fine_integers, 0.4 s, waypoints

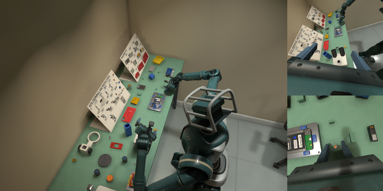R 397 -594 28, 52 2 -85, 3 -100 0, 38. L 366 61 372, 17 -84 -52, -85 15 -51, 110. Base. Camera 131 756 1451, 23 -63 -74, -95 -31 -3
39740,-59355,2783,-30133,-435,-8495,3800,36602,6146,37224,13194,-20936,12934,11000,0,0,0

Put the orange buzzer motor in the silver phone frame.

39748,-59280,2661,-30133,-432,-8493,700,36599,6149,37224,13194,-20935,12935,11000,10,17,0
